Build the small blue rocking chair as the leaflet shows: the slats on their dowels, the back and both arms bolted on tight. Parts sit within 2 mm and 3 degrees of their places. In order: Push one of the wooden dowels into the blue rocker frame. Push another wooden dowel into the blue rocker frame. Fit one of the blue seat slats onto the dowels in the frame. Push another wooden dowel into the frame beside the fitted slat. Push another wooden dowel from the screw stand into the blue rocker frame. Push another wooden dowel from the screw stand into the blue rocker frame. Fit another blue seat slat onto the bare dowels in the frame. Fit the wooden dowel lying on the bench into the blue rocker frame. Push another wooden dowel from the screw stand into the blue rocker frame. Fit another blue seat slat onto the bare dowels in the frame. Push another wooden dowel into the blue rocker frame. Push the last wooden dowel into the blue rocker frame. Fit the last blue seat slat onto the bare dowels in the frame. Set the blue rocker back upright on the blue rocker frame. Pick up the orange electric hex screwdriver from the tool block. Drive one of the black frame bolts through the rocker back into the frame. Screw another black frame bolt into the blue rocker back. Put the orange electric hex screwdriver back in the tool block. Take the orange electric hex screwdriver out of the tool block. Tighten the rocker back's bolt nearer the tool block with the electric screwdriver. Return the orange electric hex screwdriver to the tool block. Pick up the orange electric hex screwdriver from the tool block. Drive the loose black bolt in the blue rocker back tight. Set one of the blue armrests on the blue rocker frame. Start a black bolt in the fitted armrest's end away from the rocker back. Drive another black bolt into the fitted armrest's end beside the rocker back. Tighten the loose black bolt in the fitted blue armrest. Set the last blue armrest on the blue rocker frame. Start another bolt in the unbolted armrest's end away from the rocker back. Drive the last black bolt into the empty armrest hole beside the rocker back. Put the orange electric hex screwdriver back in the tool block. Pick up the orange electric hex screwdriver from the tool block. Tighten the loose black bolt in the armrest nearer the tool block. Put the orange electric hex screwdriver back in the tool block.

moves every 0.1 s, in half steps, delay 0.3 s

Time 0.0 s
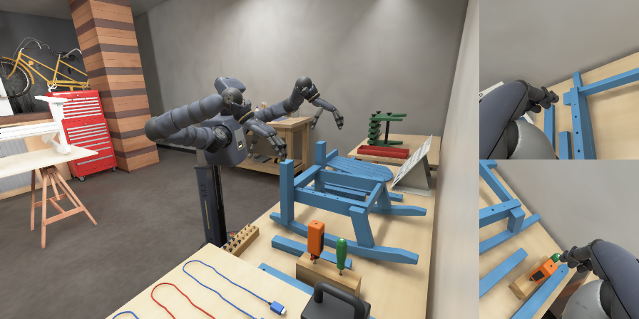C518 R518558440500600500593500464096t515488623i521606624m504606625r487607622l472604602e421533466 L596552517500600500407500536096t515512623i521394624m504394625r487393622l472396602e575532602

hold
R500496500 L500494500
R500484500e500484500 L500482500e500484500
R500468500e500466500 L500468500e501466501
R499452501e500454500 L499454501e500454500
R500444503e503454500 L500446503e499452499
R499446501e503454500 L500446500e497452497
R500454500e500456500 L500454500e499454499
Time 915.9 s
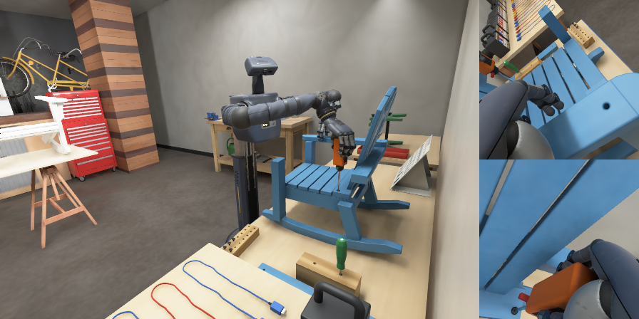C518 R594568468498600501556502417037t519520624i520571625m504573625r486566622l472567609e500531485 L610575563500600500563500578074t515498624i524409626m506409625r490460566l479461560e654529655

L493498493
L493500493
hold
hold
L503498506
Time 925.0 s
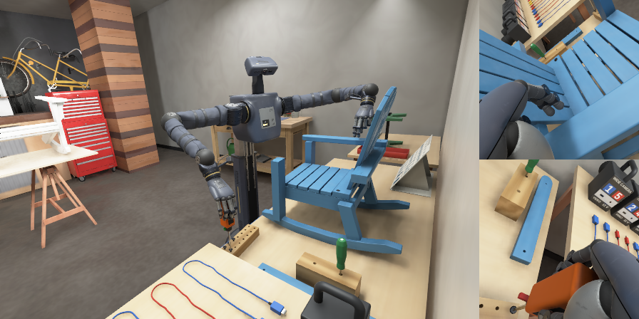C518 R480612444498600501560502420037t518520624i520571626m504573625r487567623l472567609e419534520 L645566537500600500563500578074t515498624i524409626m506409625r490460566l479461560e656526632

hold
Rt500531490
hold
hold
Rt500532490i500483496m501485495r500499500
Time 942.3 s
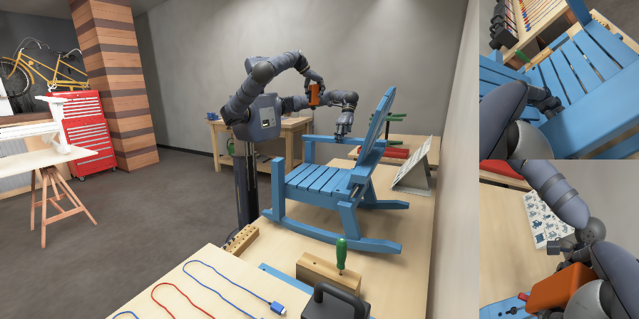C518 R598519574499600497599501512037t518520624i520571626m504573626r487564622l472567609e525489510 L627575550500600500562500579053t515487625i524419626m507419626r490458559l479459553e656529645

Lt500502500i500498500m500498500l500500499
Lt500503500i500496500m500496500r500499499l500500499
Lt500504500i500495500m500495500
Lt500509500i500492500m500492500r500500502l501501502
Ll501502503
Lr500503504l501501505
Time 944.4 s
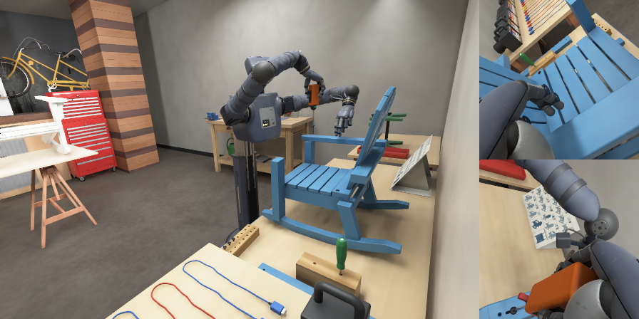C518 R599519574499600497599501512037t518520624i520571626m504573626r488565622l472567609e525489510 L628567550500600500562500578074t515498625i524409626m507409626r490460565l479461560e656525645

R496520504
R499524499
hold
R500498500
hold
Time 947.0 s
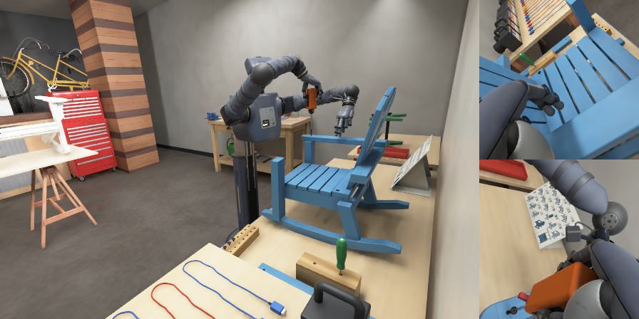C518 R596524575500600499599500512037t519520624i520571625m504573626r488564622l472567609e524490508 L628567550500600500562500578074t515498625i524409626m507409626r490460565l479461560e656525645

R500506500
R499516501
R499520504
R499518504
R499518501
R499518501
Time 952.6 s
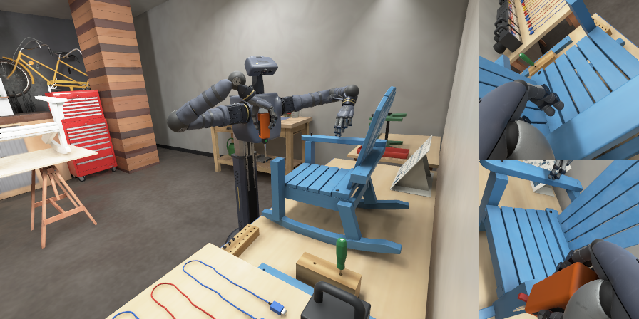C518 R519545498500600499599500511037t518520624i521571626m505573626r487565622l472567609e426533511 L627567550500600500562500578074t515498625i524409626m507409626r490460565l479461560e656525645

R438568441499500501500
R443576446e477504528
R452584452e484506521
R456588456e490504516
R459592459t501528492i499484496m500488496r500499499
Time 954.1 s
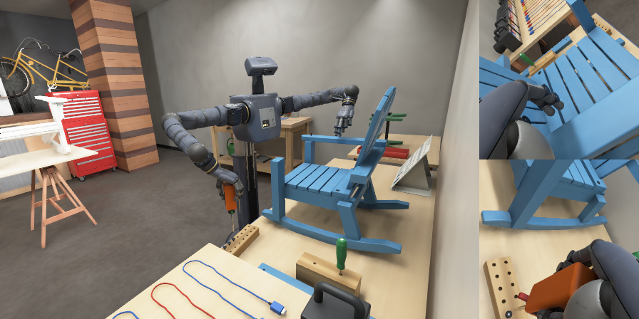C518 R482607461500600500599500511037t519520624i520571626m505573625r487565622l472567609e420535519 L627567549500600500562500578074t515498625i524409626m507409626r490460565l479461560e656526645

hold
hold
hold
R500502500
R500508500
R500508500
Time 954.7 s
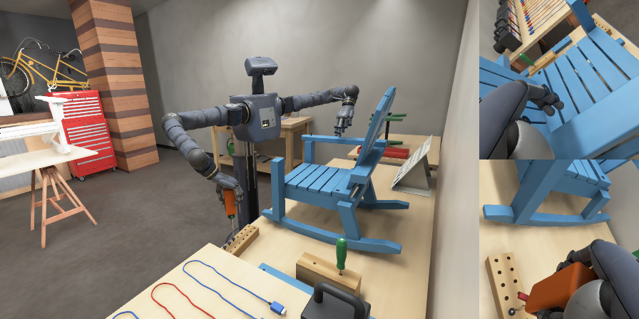C518 R482609461500600499599500512037t519520624i520571626m505573625r487565622l472567609e420535519 L627567550500600500562500578074t515498625i524409626m507409626r490460565l479461560e656526645

R500504500
hold
hold
hold
R499500501
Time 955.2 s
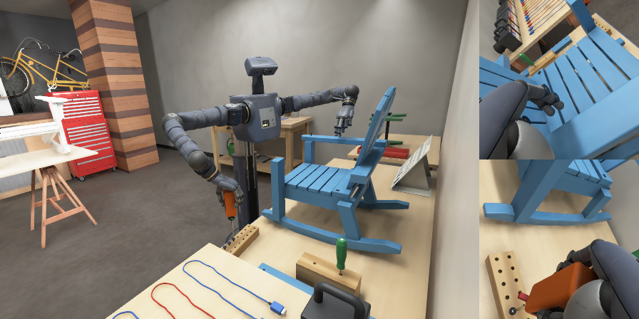C518 R482611461500600499599500512037t519520624i520571626m505573625r487565622l472567609e420535518 L627567550500600500562500578074t515498625i524409626m507409626r490460565l479461560e656526645

R499502501
R499504501
R501504501
R501506501
R500508500
hold
R500506500t500529491
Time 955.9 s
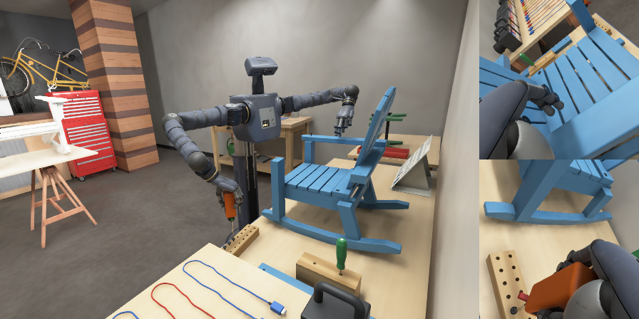C518 R481612461500600499599500511037t519520624i520571626m505573625r487565622l472567609e420535518 L627567550500600500562500578074t515498625i524409626m507409626r490460565l479461560e656526645

hold
hold
Rt499530491i500483495r500499499
hold
hold
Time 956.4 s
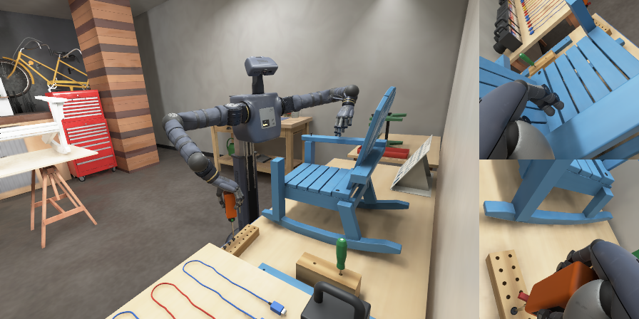C518 R482613461500600499599500511037t519520624i520571626m505573625r487565622l472567609e421535518 L627567550500600500562500578074t515498625i524409626m507409626r490460565l479461560e656526645

Rm500487496r500497499
Rt500532490i499482495
hold
hold
hold
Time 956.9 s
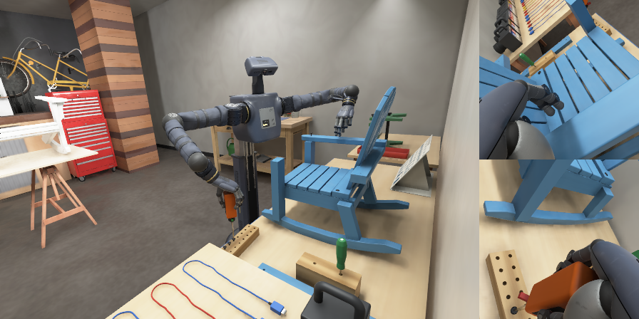C518 R482613461500600499599500512037t519520624i521571625m505573625r487564621l472567609e421535518 L627567550500600500562500578074t515498625i524409626m507409626r490460565l479461560e656526645

hold
R499484501 L499480499
R499462501 L500462500
R500442500 L500454500
R500436500 L500462503
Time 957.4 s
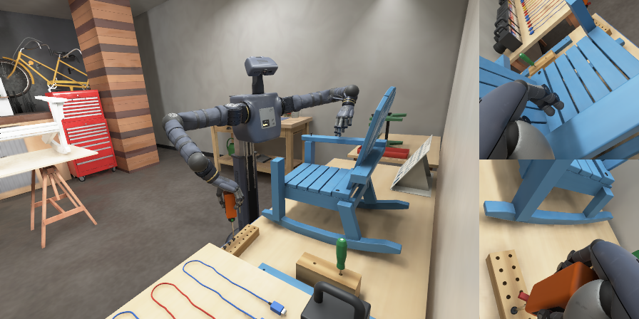C518 R482613461500600499599501512037t519520624i520571625m504573625r487564621l472567609e420535518 L627566550500600500562500578074t515498625i524409626m507409626r490460565l479461560e655525645

R501432501 L500476503
R501432501500502500500t499531490i500483495r501499500
R500426500500510500500e487502516
R500420500501516499500e489504517
R500428500501516499500
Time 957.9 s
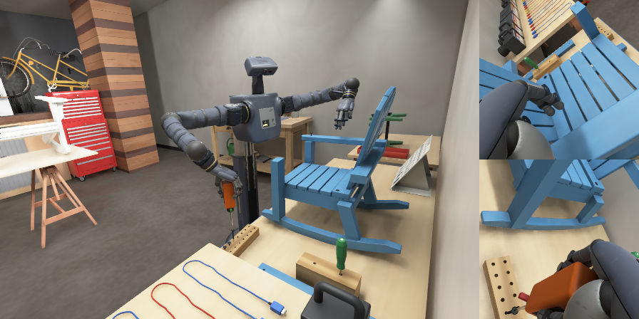C518 R482598461500600499599500511037t519520624i520571625m504573625r487564621l472567609e418534522 L627557550500600500562500579074t515498625i524409626m507409626r490460565l479461560e655523644

R500448503500512500500
R501472501500506500500
hold
hold
hold
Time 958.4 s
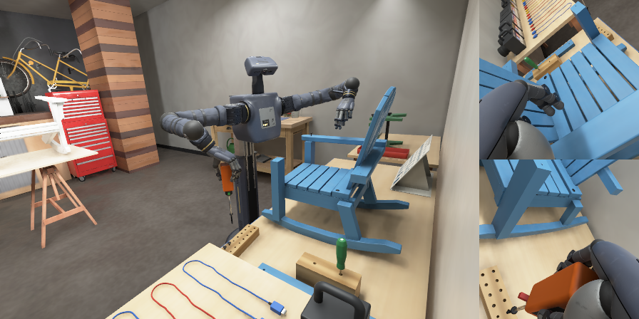C518 R481582461500600499600500500037t519520624i520571625m504573625r487564622l472567609e416534525 L627558550500600500562500578074t515498625i524409626m507409626r490460565l479461560e655523644

hold
hold
L501500501
hold
L501500501
hold
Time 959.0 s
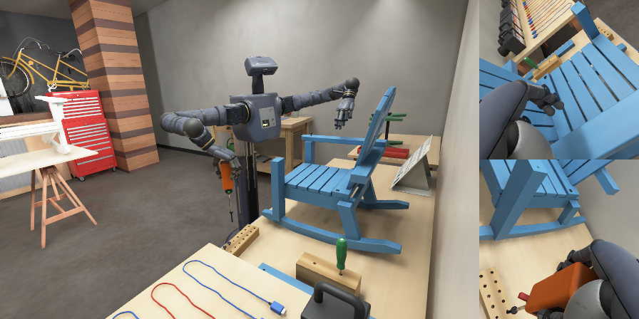C518 R481581461500600500600500500037t519520624i520571625m504573625r487564622l472567609e416534525 L627558550500600500562500578074t515498625i524409626m507409626r490460565l479461560e655523644

hold
B500500504
B500500514
B500500530
R504496501 L503500503 B500500546
B500500558
L506500506 B500500566
L501500504 B500500571
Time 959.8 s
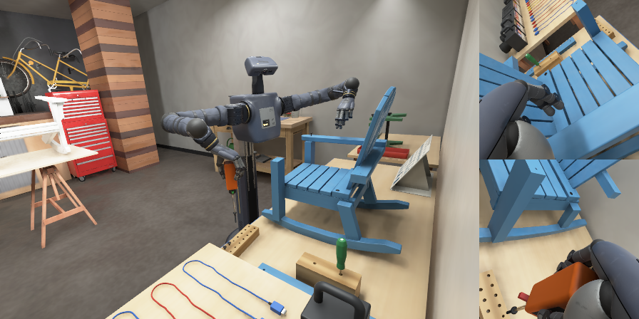C518 R490582459500600500600500506037t519520624i520571625m504573625r487564622l472567609e423534517 L631558556500600500557500582074t515498625i524409626m507409626r490460565l479461560e653523654

R501498501 B500500573
L499500501 B500500571
B500500565
B500500555
R497496500 B500500542
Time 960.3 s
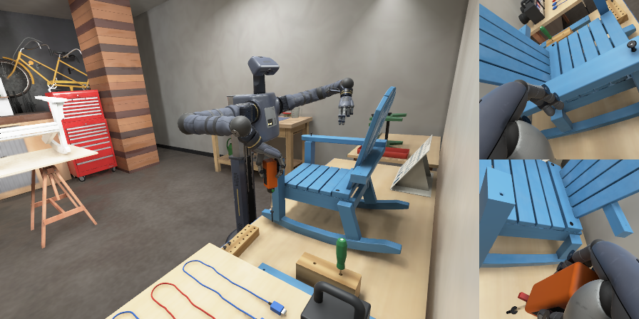C518 R531581457500600500595500530037t519520624i520571625m504573625r487564622l472567609e452534496 L643558586500600500535500594074t515498625i524409626m507409626r490460565l479461560e638523688

B500500528
R496498499 L497498497 B500500513
R494498497
R496498499
L499500499
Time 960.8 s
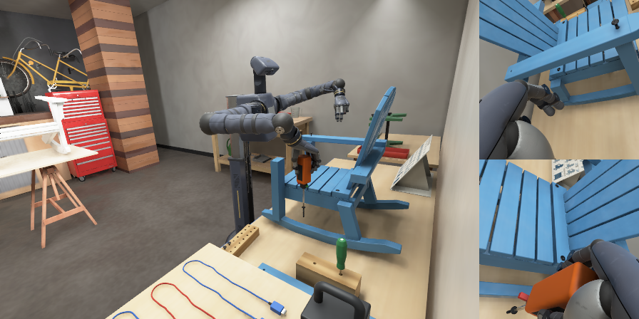C518 R557581461500600500589500546037t519520624i520571625m504573625r487564622l472567609e469534487 L646558607500600500519500598074t515498625i524409626m507409626r490460565l479461560e627523703

hold
hold
R503470506t498531490
R510444513500502500500
R527426530500504500500
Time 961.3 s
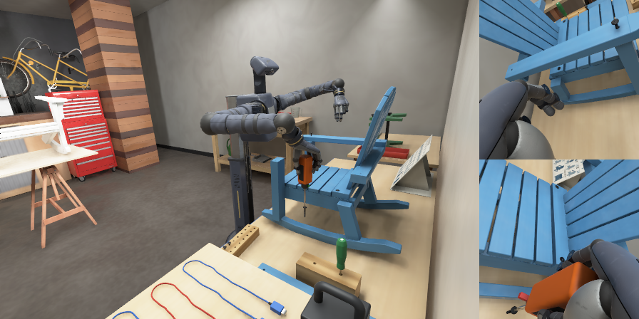C518 R556581461500600500589500545037t519520624i520571625m504573625r487564622l472567609e469534488 L646558606500600500519500598074t515498625i524409626m507409626r490460565l479461560e628523703

R542420548500506500500
R551416556500506500500
R552416558500506500500
R551416556500508500500
R551416556500508500500
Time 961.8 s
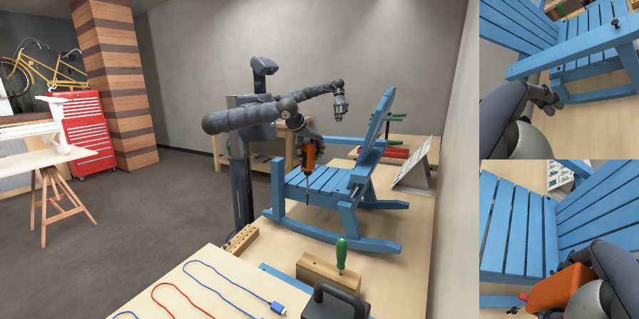C518 R562566468500600500591500542037t518520624i520571625m504573625r487565622l472567609e473534485 L646558606500600500519500598074t515498625i524409626m507409626r490460565l479461560e628523703

R550416558500508500500
R551416556500506500500
R551416556500506500500
R552416558500508500500
R551416556500508500500e586464487
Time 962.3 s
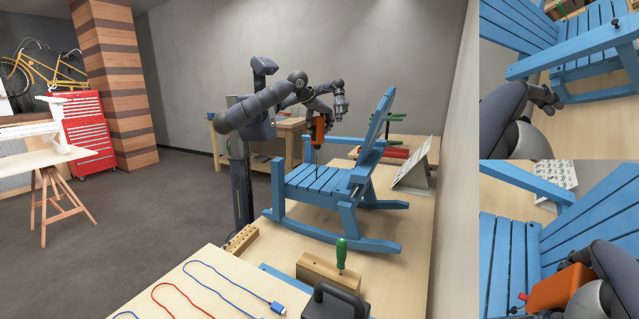C518 R576544483500600500593500536037t518520624i520571625m504573625r487565622l472567609e488533479 L646558606500600500519500598074t515498625i524409626m507409626r490460565l479461560e628523703

R551416556500508500500e586458493
R557420556500508500500
R565428556500506500500
R578440552500506500500
R586450549499508499500
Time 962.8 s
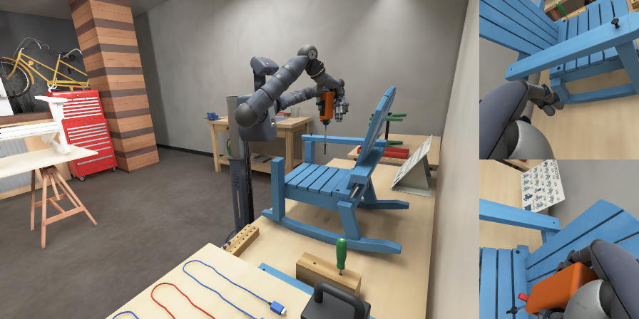C518 R590522498500600500595500530037t518520624i520571625m504573625r487565622l472567609e512524476 L646558606500600500519500598074t515498625i524409626m507409626r490460565l479461560e628523703

R595466544499510499500
R599478537500508500500e583462532
R603492530501508499500
R608502525500508497500t500531490
R608510522499506499500
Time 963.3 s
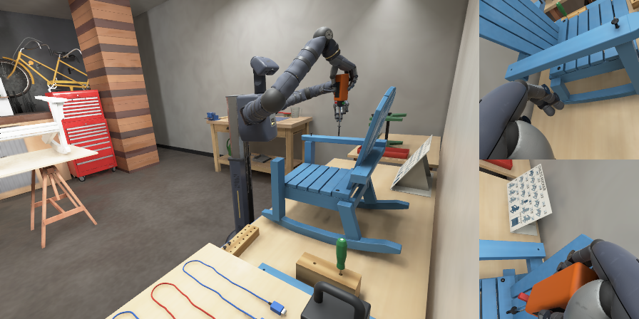C518 R613509510499600499597501523037t518520624i520571625m504573626r487565622l472567609e537512482 L646558606500600500519500598074t515498625i524409626m507409626r490460565l479461560e628523703

R608512522499506499500
R608512522499508499500
R608512522499508499500
R603512521500506497500e568484565
R592514518500506497500
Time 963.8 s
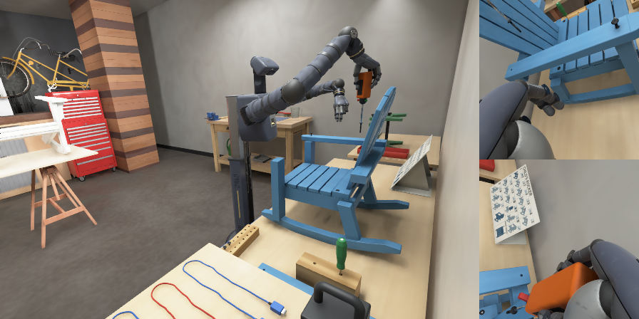C518 R641511517499600500599501517037t518520624i520571625m504573626r487565622l472567609e559508494 L646558606500600500519500598074t515498625i524409626m507409626r490460565l479461560e628523703

R558524510
R525534503
R504524496
R497508494500500500500
hold
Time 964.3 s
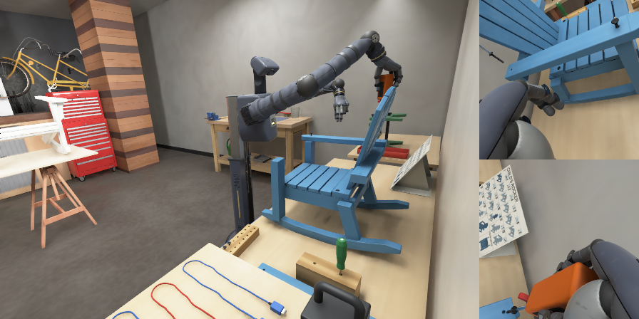C518 R663516522499600499599501512037t518520624i520571625m504573626r487565622l472567609e571508506 L646558607500600500519500598074t515498625i524409626m507409626r490460565l479461560e628523703

hold
hold
hold
R496506501
R493516504
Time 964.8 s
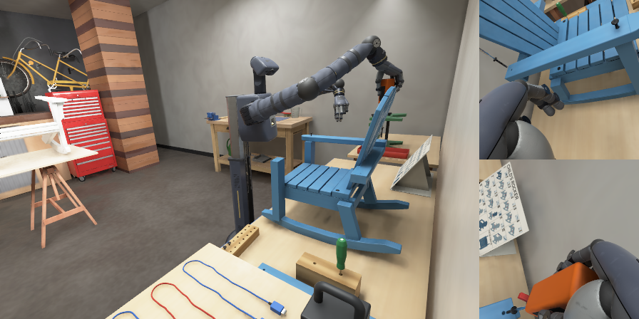C518 R663519522499600499599501512037t518520624i520571625m504573626r487565622l472567609e571508505 L646558606500600500519500598074t515498625i524409626m507409626r490460565l479461560e628523703

R494514506
R499506504
hold
hold
hold
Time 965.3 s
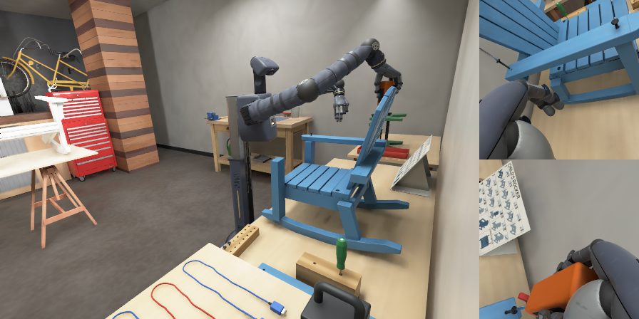C518 R663521522500600499599500512037t518520624i520571625m504573626r487565622l472567609e571510503 L646558606500600500519500598074t515498625i524409626m507409626r490460565l479461560e628523703

hold
R497500500t501531490
R497502500
R499504499
R499502499
R499504499
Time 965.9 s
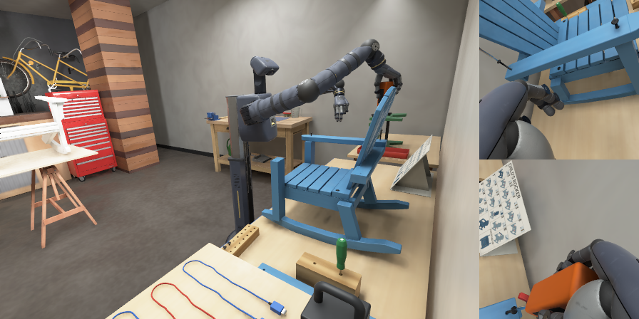C518 R663522522500600499599501512037t518520624i520571625m504573625r487565622l472567609e571511503 L646558606500600500519500598074t515498625i524409626m507409626r490460565l479461560e628523703

R499508501
R499508501
hold
hold
hold
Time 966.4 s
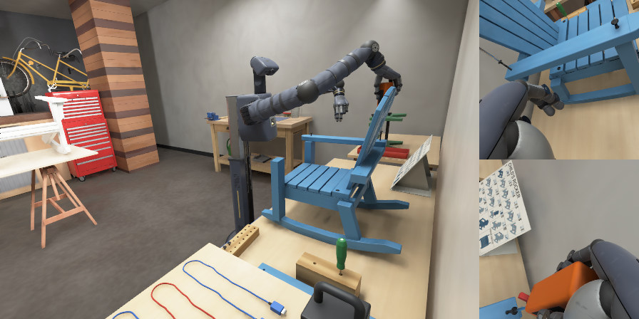C518 R662523522500600499599500512037t519520624i520571625m504573625r487564622l472567609e570511502 L646558606500600500519500598074t515498625i524409626m507409626r490460565l479461560e628523703

R500488500
R499474501
R500468500
R503474497
R504486496
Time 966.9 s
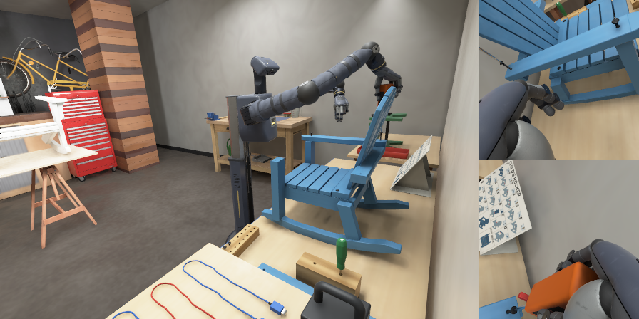C518 R663523522499600500599501512037t519520624i520571625m504573625r487564622l472567609e571511503 L646558606500600500519500598074t515498625i524409626m507409626r490460565l479461560e628523703

hold
hold
hold
R493504504
R492510506
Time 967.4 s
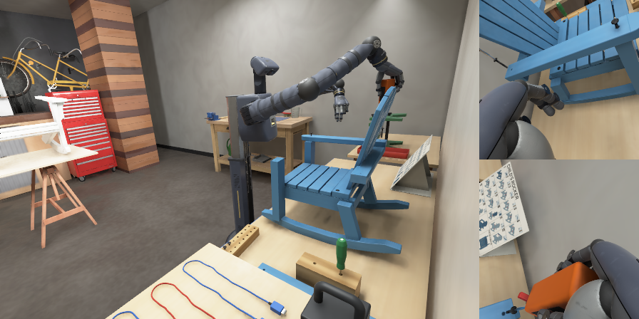C518 R664519521499600499599501512037t519520624i520571625m504573625r487564622l472567609e572509505 L646558606500600500519500598074t515498625i524409626m507409626r490460565l479461560e628523703

R494510506
R497506503
hold
hold
hold
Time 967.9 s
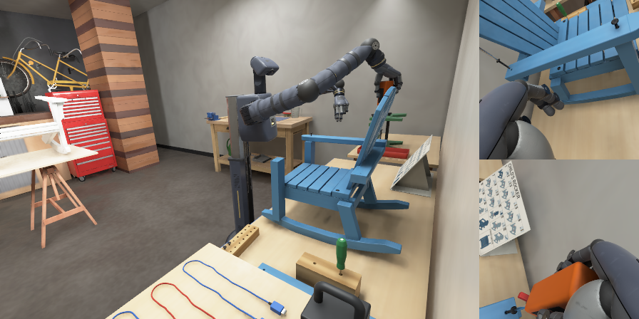C518 R663521522500600499599501512037t519520624i520571625m504573625r487564622l472567609e571511503 L646558606500600500519500598074t515498625i524409626m507409626r490460565l479461560e628523703

R500498500
R501500499
R501502499
R499502499
R499506499t499531490
R497506500
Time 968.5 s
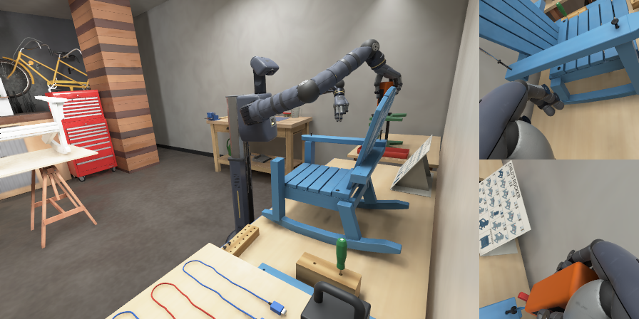C518 R663522522500600499599501512037t519520624i520571625m504573625r487564622l472567609e571511503 L646558606500600500519500598074t515498625i524409626m507409626r490460565l479461560e628523703

R499504501
hold
hold
hold
R497506503
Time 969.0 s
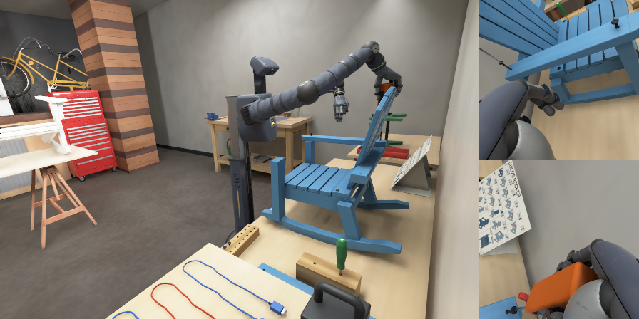C518 R663524522500600499599500512037t519520624i520571625m504573625r487564622l472567609e571512503 L646558606500600500519500598074t515498625i524409626m507409626r490460565l479461560e628523703

R496516507e494504492
R497520508e494504492
R499518507
R499518504
R499518501
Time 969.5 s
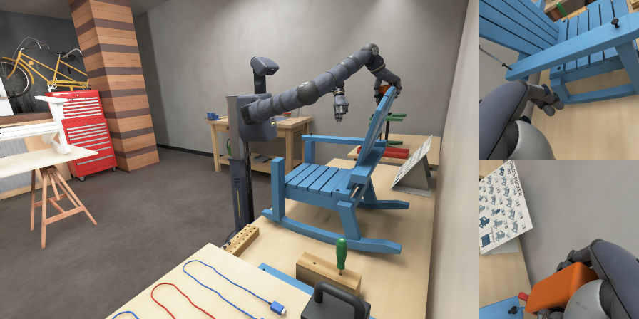C518 R663527523500600499599501512037t519520624i520571625m504573625r487564622l472567609e570513501 L646558606500600500519500598074t515498625i524409626m507409626r490460565l479461560e628523703

R497512500
R497514500
R501516499
hold
Rt499533490i500482495
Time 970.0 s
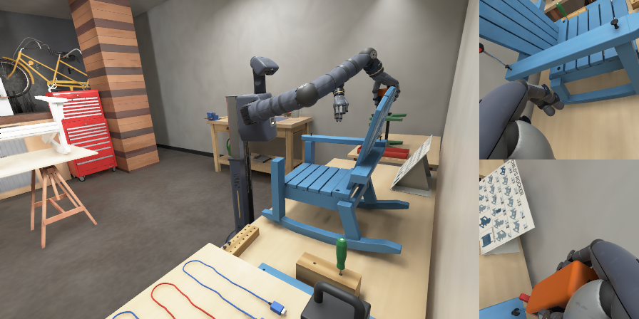C518 R662529524501600499599500512037t519520624i520571625m504573625r487564621l472567609e569515500 L645558607500600500519500598074t515498625i524409626m507409626r490460565l479461560e628523703

R503518497r501498500
Rt499533489
hold
R501510496r500499500
R503504497
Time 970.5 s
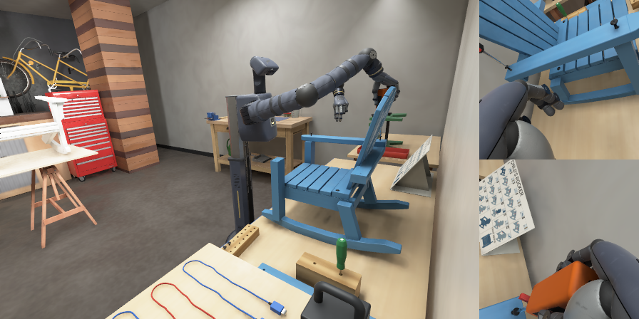C518 R662529524501600499599499512037t518520624i520571625m505573625r487564622l472567609e569515500 L645558607500600500519500598074t515498625i524409626m507409626r490460565l479461560e628523703

R503504497
hold
R500502500
hold
Rt501533490r501499500
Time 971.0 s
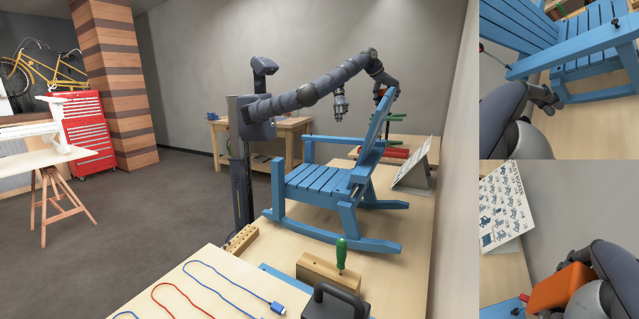C518 R663529523500600499599500512037t518520624i521571625m505573625r487564622l472567609e569515500 L646558606500600500519500598074t515498625i524409626m507409626r490460565l479461560e628523703

hold
R500496500
R500484500t501532490i499483495
R500474500
R499468501t500531491i500483496r500500499
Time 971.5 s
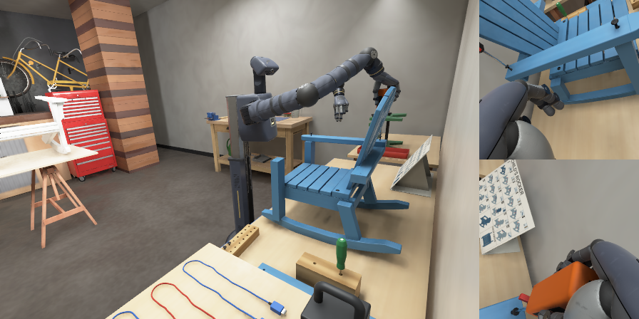C518 R663529523499600499599501512037t518520624i521571625m505573625r487564622l472567609e570514501 L646558606500600500519500598074t515498625i524409626m507409626r490460565l479461560e628523703

R496466501
R499468501
R503470494t500530491r501497499
R507474487t500529492i499484496m500488497
R507480487t500528492
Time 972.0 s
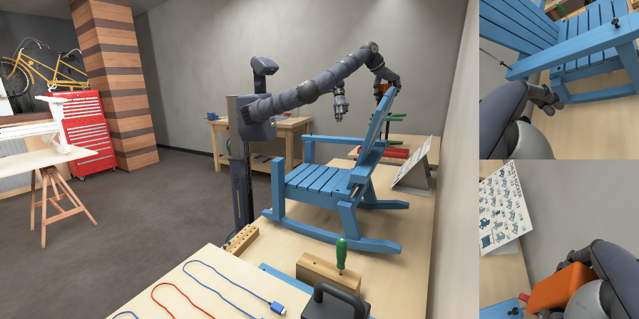C518 R663522523500600499599500512037t518520624i521571626m505573625r487565622l472567609e571511503 L646558606500600500519500598074t515498625i524409626m507409626r490460565l479461560e628523703

Ri499485496
Rt500527492
hold
hold
Rt500529492i500484496m500488496 L496486493500502500500
